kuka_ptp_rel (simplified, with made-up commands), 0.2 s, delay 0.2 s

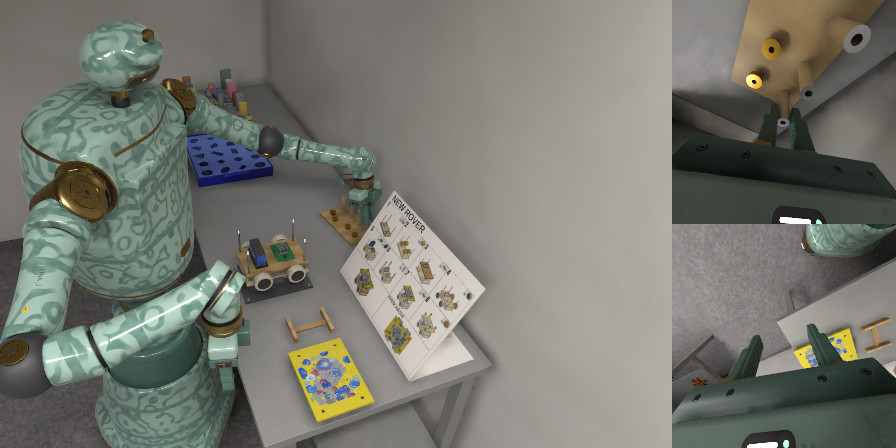R joints 45 73 -39 122 121 -121 68, 377 -366 223, 1 0 -100, -26 97 0, 62. L joints 54 33 -33 47 80 -87 -12, 606 393 61, 22 -15 -96, 56 83 0, 16. Torso joints 366. Base. Camera 605 -930 1008, -6 80 -59, 99 12 6

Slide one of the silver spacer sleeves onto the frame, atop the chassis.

R: PTP_REL {A1 -0.03, A2 0.05, A3 0.02, A4 0.05, A5 -0.01, A6 0.05, A7 -0.01}
L: PTP_REL {A1 -0.19, A2 0.65, A3 0.13, A4 1.84, A5 0.56, A6 -1.31, A7 1.46}
L: GRIP(0.0)
